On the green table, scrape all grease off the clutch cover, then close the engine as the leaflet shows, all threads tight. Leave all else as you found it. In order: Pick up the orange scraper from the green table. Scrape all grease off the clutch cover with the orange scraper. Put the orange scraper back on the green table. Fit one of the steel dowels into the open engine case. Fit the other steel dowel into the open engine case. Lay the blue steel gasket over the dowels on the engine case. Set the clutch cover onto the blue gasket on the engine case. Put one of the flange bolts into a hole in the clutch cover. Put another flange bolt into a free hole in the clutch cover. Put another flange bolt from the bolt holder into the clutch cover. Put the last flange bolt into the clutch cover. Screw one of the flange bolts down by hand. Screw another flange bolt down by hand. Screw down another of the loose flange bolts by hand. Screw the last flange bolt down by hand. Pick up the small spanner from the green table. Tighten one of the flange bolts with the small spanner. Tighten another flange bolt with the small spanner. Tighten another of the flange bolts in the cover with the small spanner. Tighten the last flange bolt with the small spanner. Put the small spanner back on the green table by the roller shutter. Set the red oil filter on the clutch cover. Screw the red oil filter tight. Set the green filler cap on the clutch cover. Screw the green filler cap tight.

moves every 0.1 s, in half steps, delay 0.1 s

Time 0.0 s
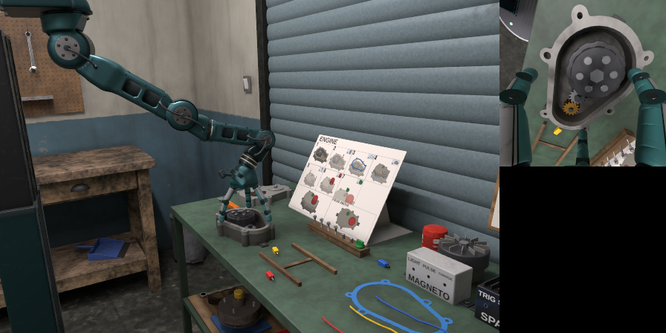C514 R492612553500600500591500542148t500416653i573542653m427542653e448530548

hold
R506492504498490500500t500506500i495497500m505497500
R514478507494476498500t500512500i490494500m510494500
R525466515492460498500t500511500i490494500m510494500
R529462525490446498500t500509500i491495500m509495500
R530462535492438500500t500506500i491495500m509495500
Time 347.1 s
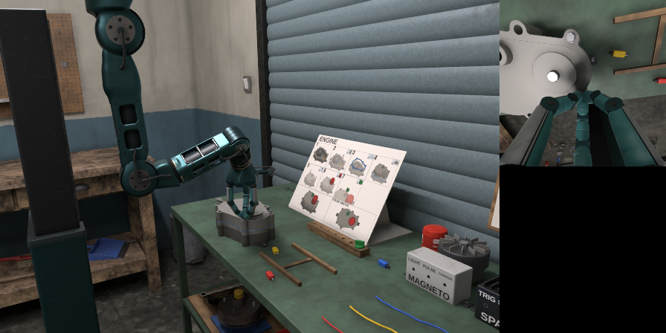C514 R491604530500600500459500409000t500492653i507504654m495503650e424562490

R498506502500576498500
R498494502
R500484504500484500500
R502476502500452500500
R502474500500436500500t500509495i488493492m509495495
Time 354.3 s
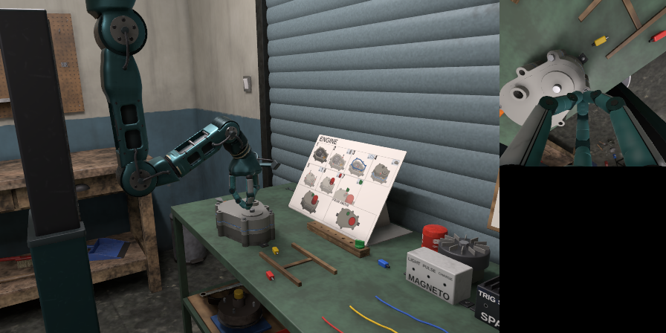C514 R495596532500600499435499424000t500491653i507504653m494503652e429562492

R564488533502434500500
R557492529504434500500
R543498520504444500500t500504498
R527504513504458502500
R512506505502476502500
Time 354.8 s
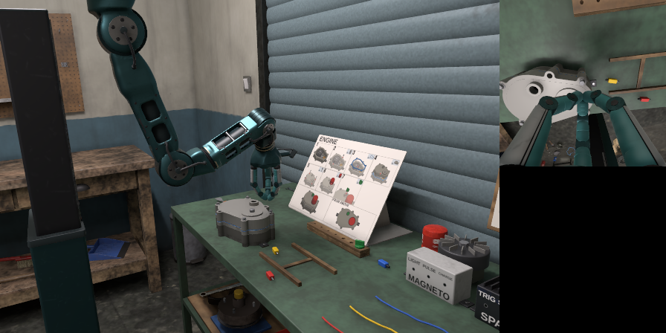C514 R510594540501600499488499401000t500492653i507504653m493504651e450558500

R504502502502490500500
hold
R500500500
hold
hold
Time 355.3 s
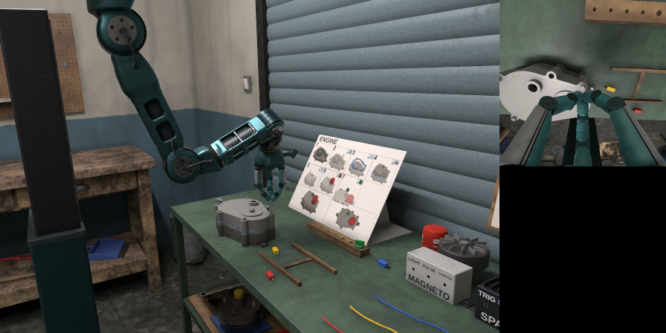C514 R512594541500600501500501400000t500492653i507504653m493504651e453557501

hold
Rm503498499
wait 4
R498500500
hold
hold
hold
R500506500498488500500
R498512500498476500500
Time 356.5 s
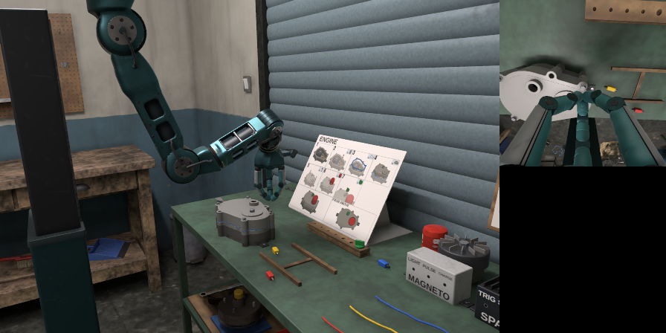C514 R512595541500600500501500400000t500492653i507504653m494504651e453557501

R500514500500470500500
R500512500500470500500
R500512500500470500500
R498514500500470500500
R500514500500470502500
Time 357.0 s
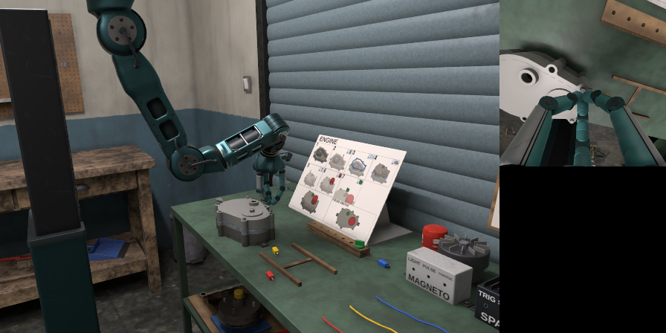C514 R511598541500600500528500404000t500492653i507504653m494504651e456556502

R500512500500470502500
R500512500500470500500
R500514500500472500500
R500520500500482500500
R498524500500502500500
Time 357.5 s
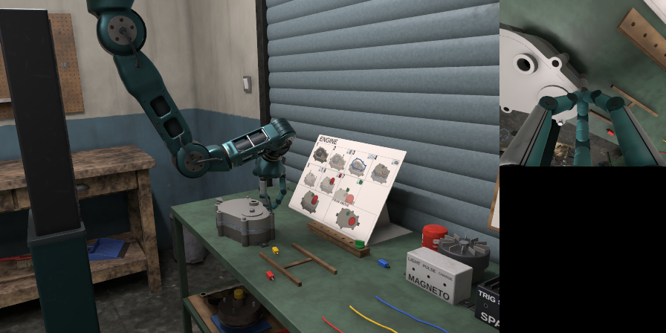C514 R511602541500600500552500415000t500492653i507504653m494504651e459554503

R498518500498550500500
R498518498498596500500t500513493i484491490m513493493
R498518500498616500500t500521487i474485480m523487484
R496516500500620502500t500525483i469482474m527484478
R496516500500622500500
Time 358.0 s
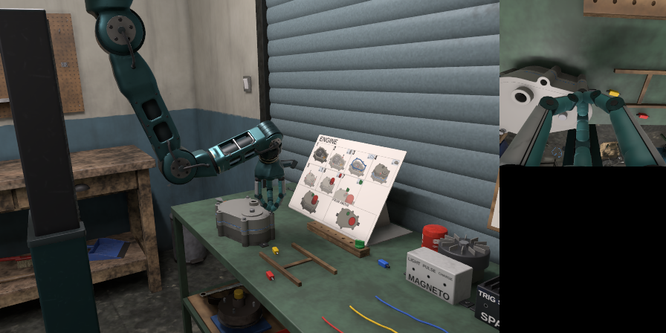C514 R512603541500600499488499401000t500493652i506503652m495503650e451558501

R496514500500614500500t500524484
R496504502502572500500m527484479
R496494502500520500500
R498492502500458500500t500525484
R500494502500408500500t500523487i471483478m526485481
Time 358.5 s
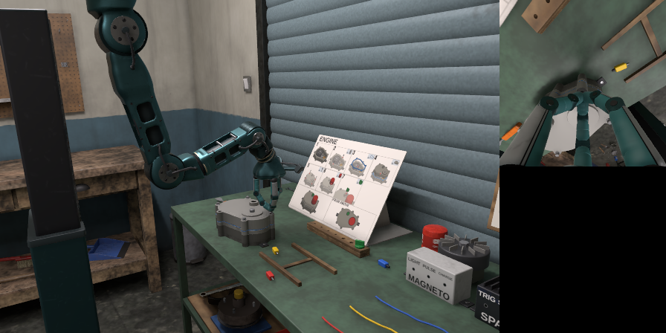C514 R511602541499600499441499419000t500493652i506503652m495503650e443560499

R500498500500384500500t500521488i473485480m524486483
R502498500502380502500t500522486i472484478m525486481
R502498500502380502500t500523485i471483476m526485479
R502502500502388502500t500524484i471483475m527485478
R502512500500430502500i470483474m528484477
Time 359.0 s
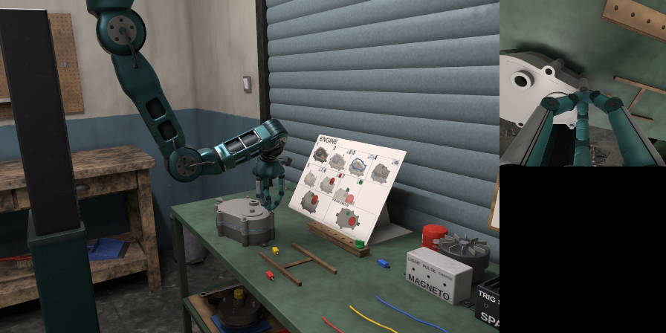C514 R511602541501600499534499406000t500493653i506503653m495503651e454557502

R500520500500482502500t500522485i472484477m525486480
R498522500498546502500t500516490i480489485m518490487
R498520500498596502500t500509495i489494493m510494494
R498520498498618502500t500503498i496498498m502499499
R498520498498622502500t500503498
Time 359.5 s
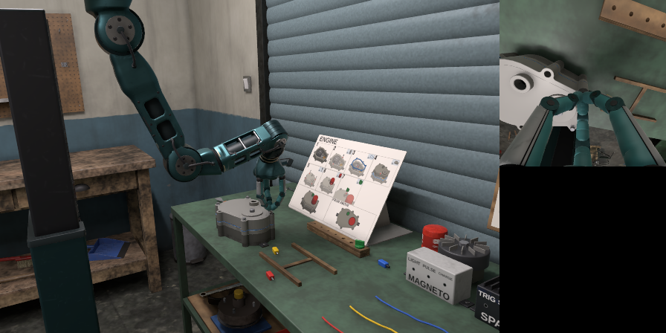C514 R511603541500600500499500400000t500492653i506503652m494503651e451558501

R496520498498622502500i497498498
R496518498500614500500m502499499
R496506498500574500500t500504498
R496496498500522500500i497498499
R500494500500458500500
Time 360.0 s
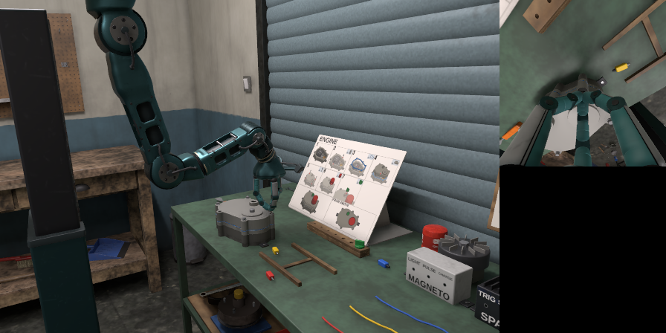C514 R511602541499600499431499427000t500492653i507504652m493504652e443560499

R502496500500408500500
R502498498500386500500
R502500498502380500500
R502500500502380502500
R502500502500388502500
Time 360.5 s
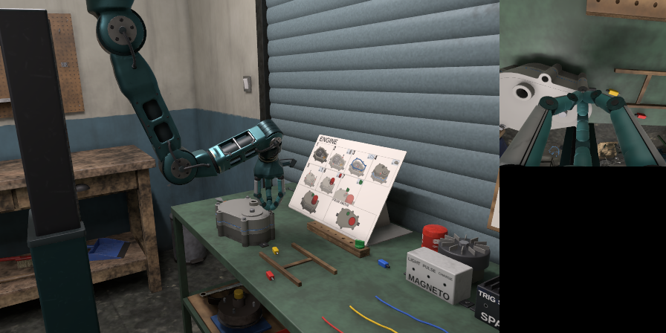C514 R511602541500600499513499401000t500492653i507504652m493504652e451558501

R502510502500428502500
R500520502500482502500
R498516498500546500500
R498516498498596500500t500512493i485492491m514492491
R498516498498618502500t500521487i475486481m524486482
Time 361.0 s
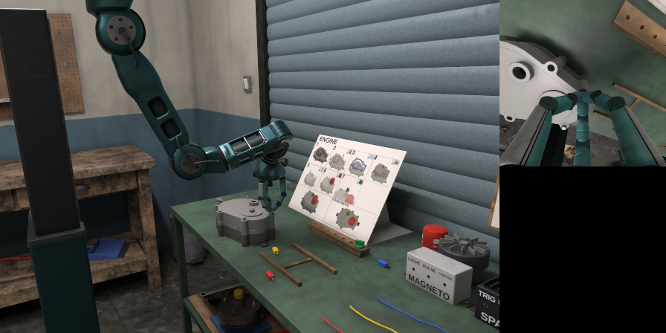C514 R511603541501600500532500405000t500492653i507504652m493504651e457555503

R496516498498622500500t500525483i470483475m529483476
R496516500500622500500t500524484
R496512502500614500500
R498502502500572500500i470483476
R500492502500520500500m529484477
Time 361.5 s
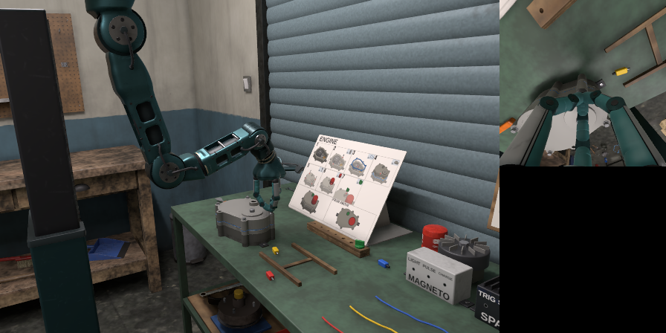C514 R511603541499600499434499425000t500494651i506503651m494503651e443560499

R500492502500458500500t500524485
R500494502500408500500
R500498500500386500500t500524485i470483476m528484477
R502498500502382500500t500525484i469482475m529483476
R504498500502380500500
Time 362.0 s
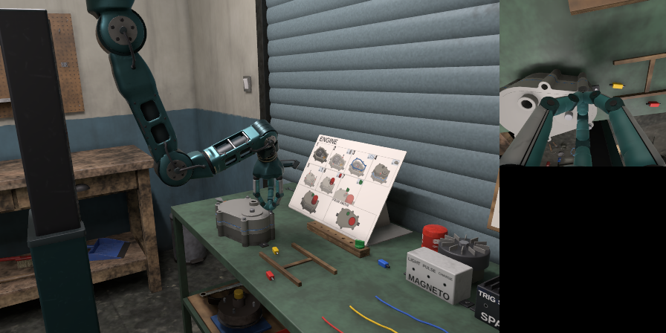C514 R511602541500600498491498400000t500494652i505503652m494503651e448559500

R504502500502388502500
R502512500500430502500i469482474
R500520500500482502500t500524483i470483473
R498520500498546500500t500519488i477487482m523487483
R496520500498594502500t500512492i485491489m515491489
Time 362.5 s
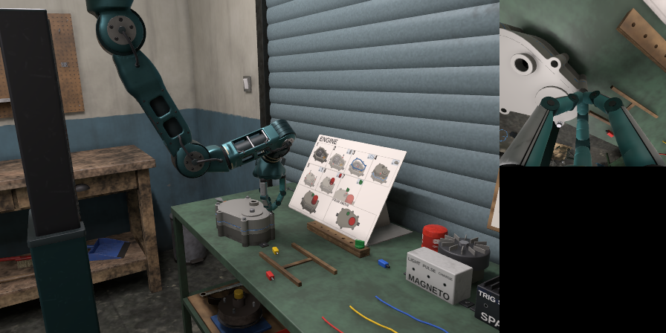C514 R512603541500600500548500412000t500494652i505503652m494503652e459554503

R498520500498616502500t500505496i493496496m506496496
R498520500498622502500t500502498i497498498m502499498
R496520498498624500500i497498499
R496518498500616500500t500503498
R496518500500574500500i497499499m502499499
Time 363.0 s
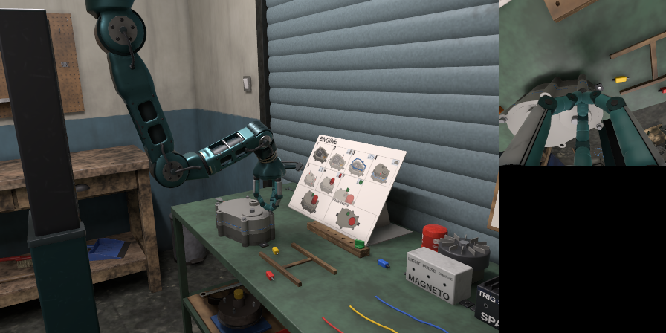C514 R512603541500600499447499415000t500492652i505503651m493504651e446559500

R496518500500528500500t500503498
hold
Ri498499500
R496514502
R496504502t500502499
R496494500500494502500
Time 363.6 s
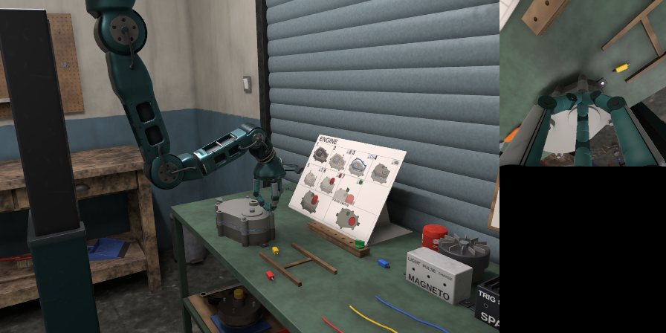C514 R512603541500600500430500428000t500491652i505503650m492505652e442560499

R498494500500452500500i498499500
R500496500500408500500
R502496498500386500500
R502498498502380502500
R504500500502380502500
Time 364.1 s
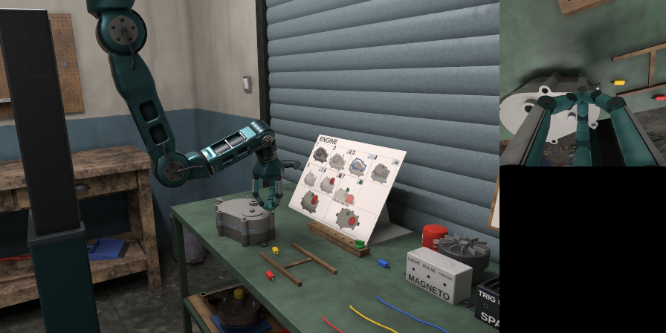C514 R511602541500600498480498402000t500491652i506504652m492504651e448559500

R504502502502390502500
R502512502500430502500t500503499
R500520502500482500500
R498516500500544500500
R496516498498594500500t500507497i492495496m509495496
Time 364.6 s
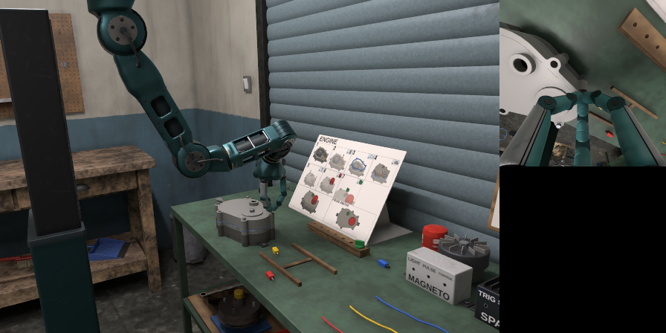C514 R512603541500600500551500414000t500491652i506503651m492505651e459554503

R496516498498618502500t500506497i493496497m507496497
R496516500500622502500t500507497i492495497m508496497
R496516500500624500500t500508497i490495496m509495496
R496512502500614500500t500509496i489494495m511494495
R496502502500572500500t500510496i488493494m512493495
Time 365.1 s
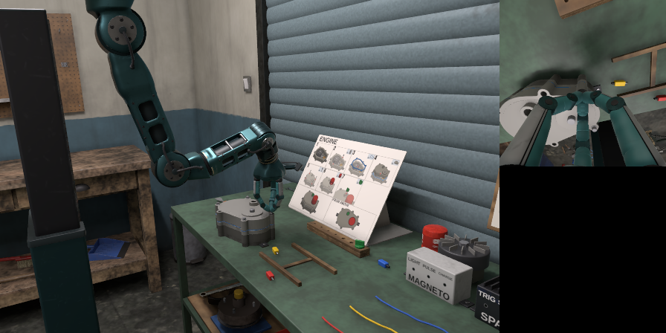C514 R512603541500600499456499410000t500492652i506503652m493504651e445559499

R498494502500520500500t500511495i487492493m513493494
R498492502500458500500t500512494i485492491m514492492
R500494500500408500500t500513493i484491490m515491490
R502496500502386500500t500514493i482490489m516491490
R502500500502382500500t500512494i485491491m514492491
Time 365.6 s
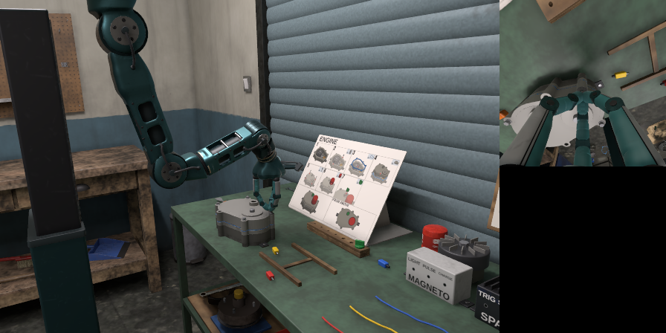C514 R511602541499600499459498409000t500493653i506503653m494504653e445559500

R502500502502380500500t500513493i484491490m515491490
R502502502500388502500t500514493i483490489m516491490
R502512500500430502500t500515492i482489488m517490489
R500522500500482502500i481489487m518489488
R498522500500546500500t500513493i484491490m516491490
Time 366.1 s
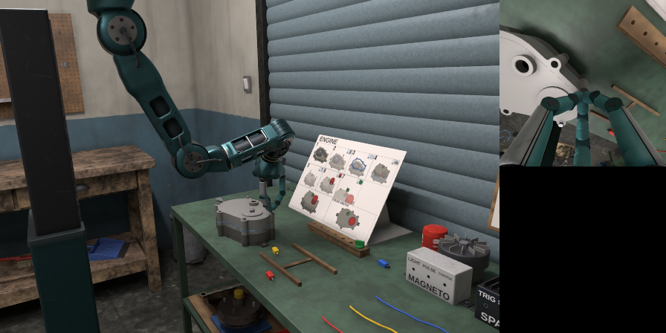C514 R511602541500600500551500414000t500493653i505503652m494504653e459554503

R498522500498596500500t500506497i493496496m507496496
R498522498498618502500t500504497i495497497m504497497
R498522498498622502500t500504497i496497498
R496520498498622502500t500504497
R496518498500614500500i497498499m505497497
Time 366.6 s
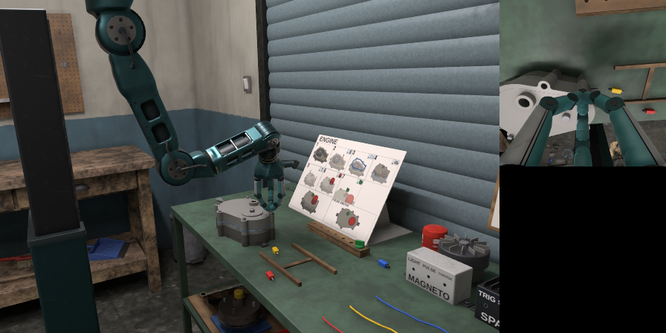C514 R512603541500600499467499406000t500492653i505503651m493504653e445559500

R496506500500574500500t500504498
R496496500500520500500
R498496500500458500500
R500496500500408500500m504498497
R502496498500386500500t500503498
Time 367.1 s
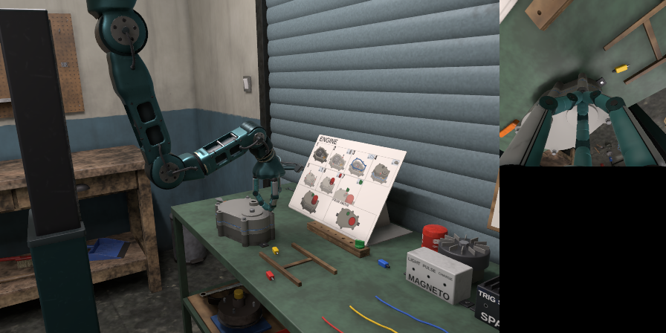C514 R511602541499600499442499419000t500492653i506504652m493504652e443560499

R504498498502380500500
R504500500502380502500
R502502502500388502500
R502512502500430502500
R500522502500482502500
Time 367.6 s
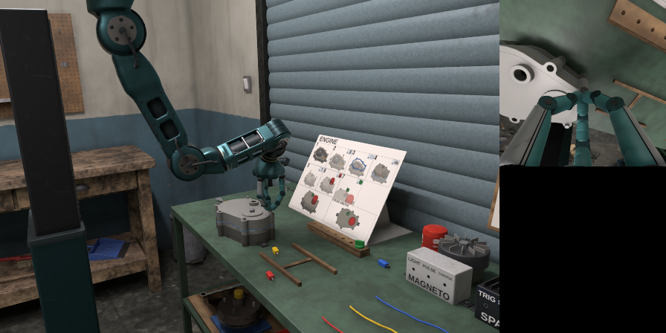C514 R511602541500600499543499410000t500491652i506504652m493504652e457555503

R498520498500546502500i497498499
R496518498498596502500
R496518498498618502500i498499500
R494518498498622500500t500503498
R494518498498622500500
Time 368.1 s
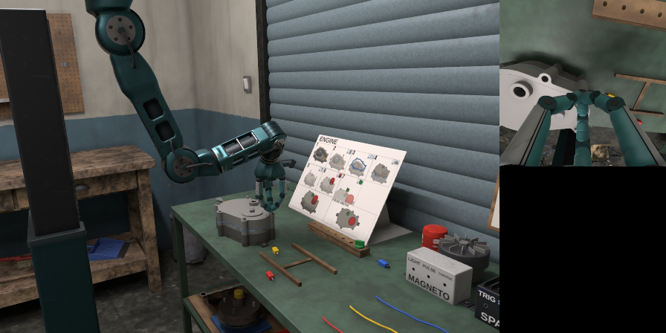C514 R512603541500600500499500400000t500491652i505503650m492505652e451558501

R494516500500614502500m504498498
R494506500500574500500
R494494500500520500500i498499500
R498494500500458500500
R502496500500408500500
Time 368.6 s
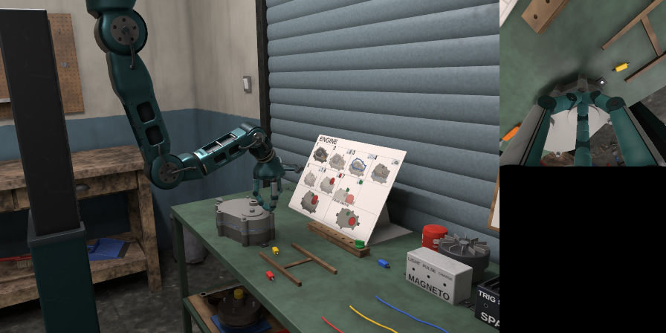C514 R511603541499600499432499427000t500491652i506503652m492505652e442560499

R502498500500386500500
R504498500502380500500
R504500500502380502500
R502502500502388502500
R500512502500430502500
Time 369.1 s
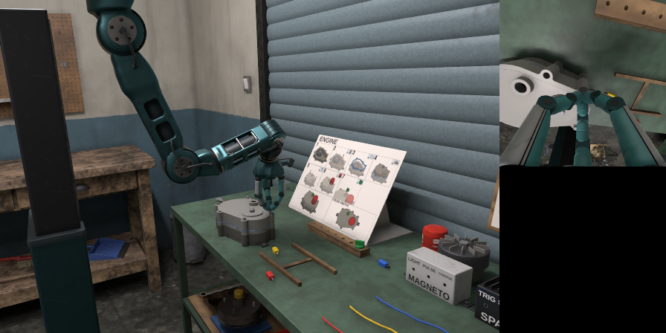C514 R511602541500600499524499403000t500491652i506503652m492504652e454557502

R500520502500482502500
R498520500498546500500i498499499
R496518498498596500500t500502498
R496518498498618502500
R496518498498622502500
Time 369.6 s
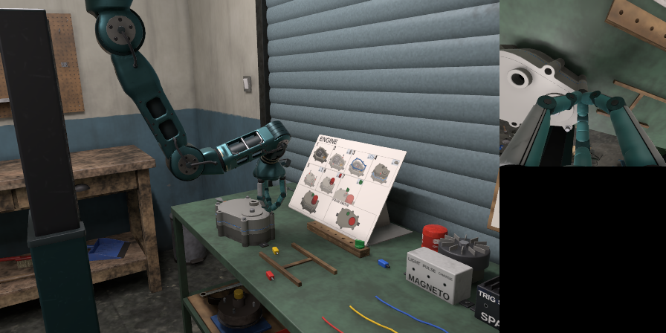C514 R512603541501600500521499402000t500491652i505503650m492505652e454556502

R496518498500622500500t500502499i499499500m503498498
R496514500500614500500
R496504500500574500500
R496492502500520500500
R498492500500458500500
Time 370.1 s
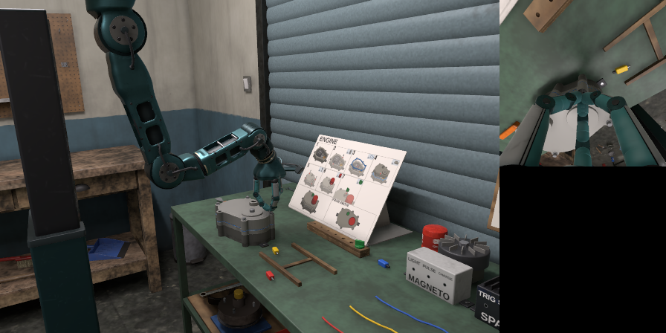C514 R511603541499600499432499427000t500490651i505503650m492505651e442560499

R502494500500408500500
R502498498502386500500
R502498500502380500500
R504500500502380500500m503498499
R504502502500388502500t500503499
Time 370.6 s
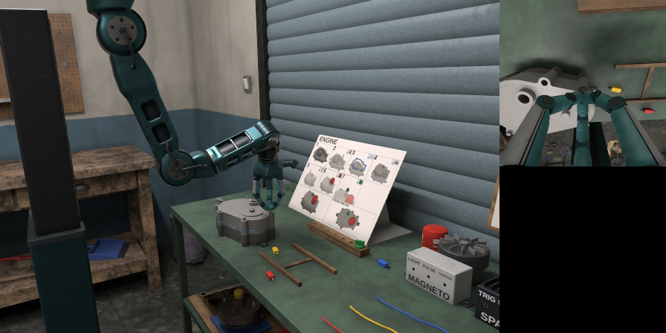C514 R511602541500600499502499400000t500491651i506503651m492505651e451558501

R502512502500430502500
R500520502500484502500
R498518498500546500500i498499500
R496518498498594500500
R496518498498618502500
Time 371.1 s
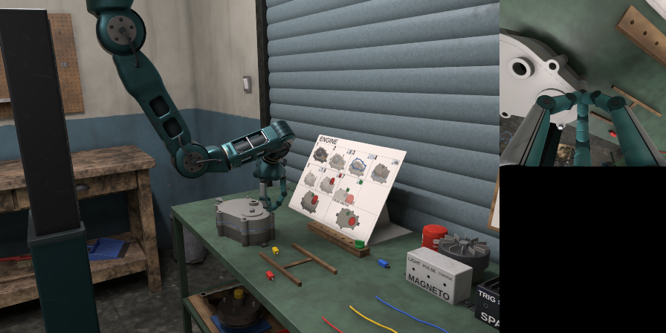C514 R512603541501600500541500409000t500491651i505503650m492505652e457555503

R496518498498622502500
R494518498500624500500
R494516500500614500500t500502499
R496516500500572500500
R496516502500528500500i499500500
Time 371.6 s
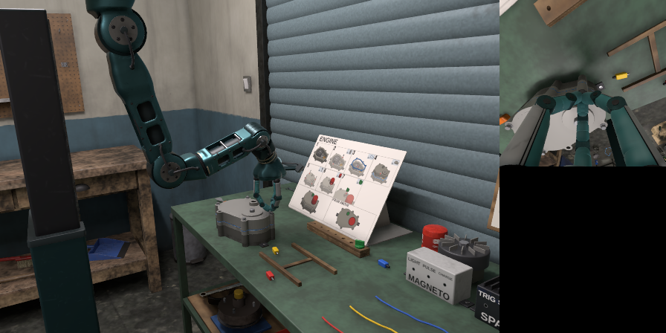C514 R512603541500600499439499421000t500491651i505503650m492505652e443560499

hold
hold
Rm502499499
hold
R496512502
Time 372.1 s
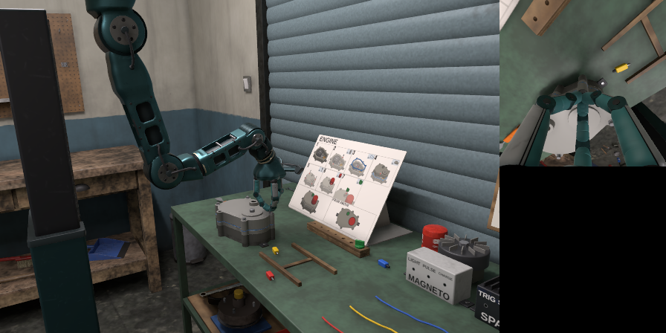C514 R512603541500600499430500428000t500491651i506503650m492504651e442560499

R496502502
R496492500500490502500
R498492500500448502500
R500494500500404500500
R502498498502384500500
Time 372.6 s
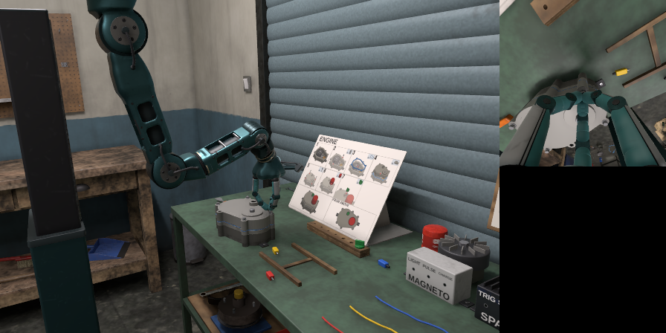C514 R511602541499600499451498413000t500491651i506504651m492505652e443560499

R504498500502382502500
R504498502502380502500m503498498
R502502502500392500500t500503499
R502514500500434500500
R500524500500488502500m503498499
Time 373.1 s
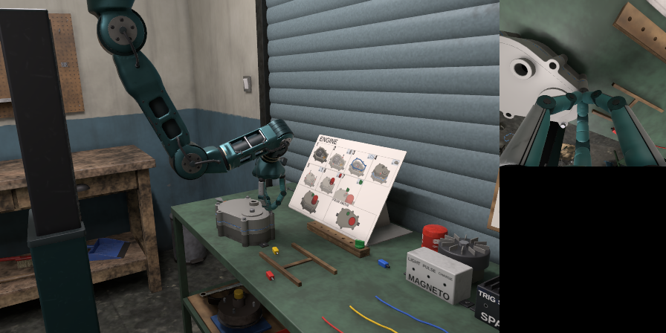C514 R511603541501600499550499413000t500491651i506504651m492504651e457555503

R498518498500552502500i497498499
R498516498498598500500t500506497i493496497m508495497
R498516498498618502500t500508497i491495496m509495496
R498516498498622502500t500509496i489494495m511494495
R496516498498622500500t500510496i487493494m512493494
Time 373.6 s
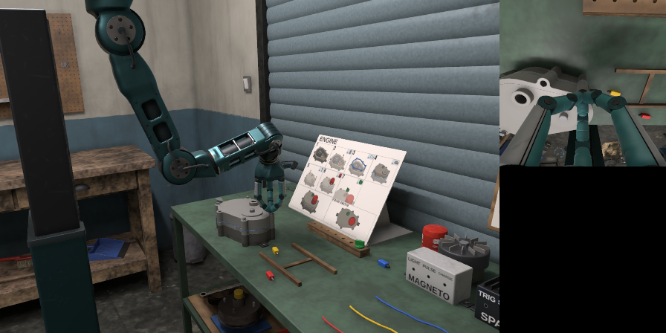C514 R511604541500600499486499401000t500492651i506504651m493504651e451558501

R496512500500612498500t500511495i486492493m513492493
R496502500500568498500t500512495i485491492m514492492
R498492500500514500500t500513494i484491491m515491491
R498492502500452500500t500514493i483490490m516491490
R500494502500404500500t500515492i482489488m518490489
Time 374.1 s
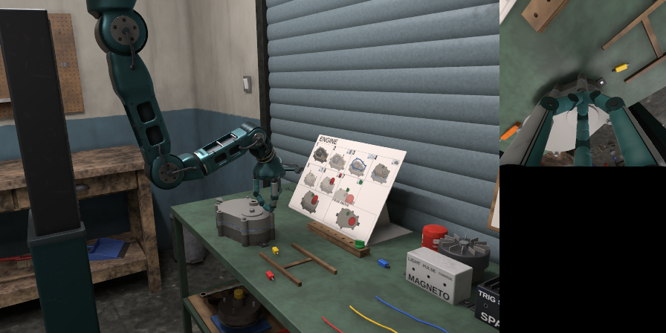C514 R511603541499600499436499423000t500493653i506503652m494504652e442560499

R502498500502384500500t500515491i481489487m519489488
R502498498502380502500t500517491i479488486m520488487
R504498500502380502500t500518490i478487485m521488485
R504502500500392502500i477487484m522487484
R502514502500434500500t500519489i476486483m523487483
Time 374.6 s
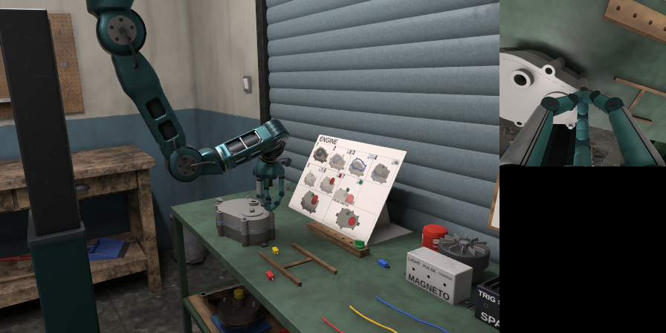C514 R511602541500600500536500407000t500493653i505503653m494503653e455556502

R500522502500488500500t500519488i476486482m523487482
R498522500500552500500t500513492i484491489m516491489
R498524500498598502500t500506496i493496496m507496495
R498522500498618504500t500503498i496498498m504498497
R496522500498622502500t500503498i497498499
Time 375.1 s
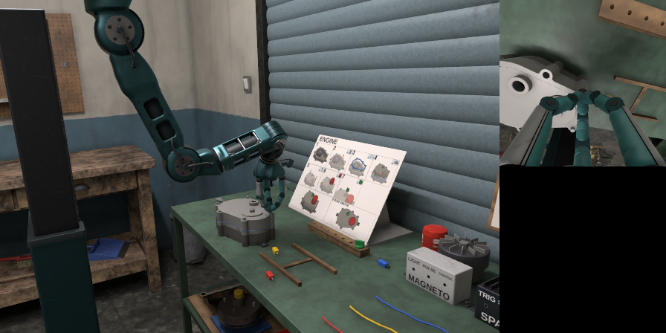C514 R512603541501600500509499400000t500492653i505503651m493504653e454556502

R496520498500624500500t500508496i492495496m510494494
R496516500500612500500t500510495i490494495m512493493
R496504500500568500500t500511495i489494495m513493493
R496494500500514500500t500511494i488493494m514492492
R498494500500452500500t500512494i486492492m515492491
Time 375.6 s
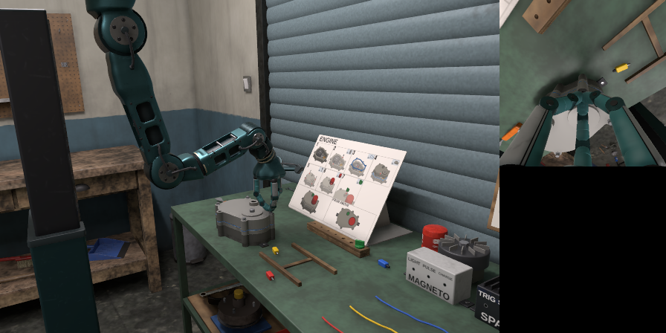C514 R511603541500600499431499427000t500492653i505503652m493504653e442560499

R500496500500406500500t500513493i484491490m516491490
R502498498500386500500t500514492i483490489m517490489
R504498498502380502500t500515492i482490488m518490488
R504500500502380502500t500516491i481489487m519489487
R502502502502392502500t500517491i480488486m520489486
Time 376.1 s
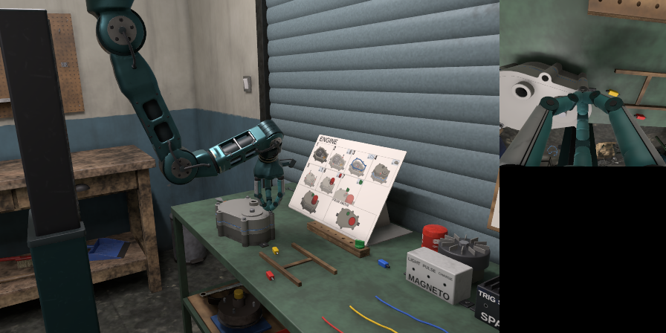C514 R511602541500600499515499401000t500493653i505503652m494504653e451558501

R502514502500434502500t500510495i488493493m512493493
R500522502500488500500t500504498i495497498m505497497
R498522500498552500500t500504498i496498499m505497498
R498522500498598500500t500509495i490494495m511494493
R498522498498618502500t500519489i480488486m522487484
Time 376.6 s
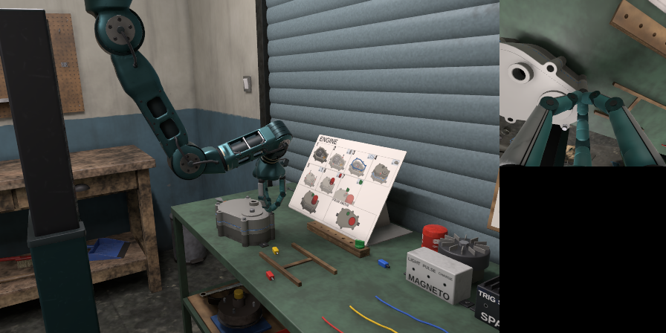C514 R512603541501600500519499402000t500492653i504502651m492504653e454557502

R496520498498622502500t500522486i476486482m526485479
R496520498500624502500t500522486i475486481m527485479
R496516500500612500500t500523486i474485481m527484479
R496504500500568500500t500524485i473485479m528484477
R496494500500514500500i472484478m529483476
